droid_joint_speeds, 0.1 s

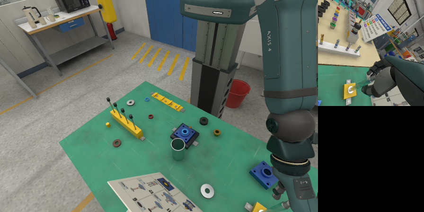R joints -49 81 60 3 0, 509 549 159, 0 0 -100, 65 76 0, 32, tips 15 23 125, 23 70 125, 7 70 125. Torso joints 937. Base. Camera 751 415 645, -43 -54 -72, -70 70 -11

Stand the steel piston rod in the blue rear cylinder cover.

[0.00, 0.00, 0.00, 0.00, 0.00, 0.76, -0.001, 0.030, 0.000, 0.000, -0.020, 0.000, 0.000, -0.020, 0.000, 0.000, 0.000, 0.000, 0.00]
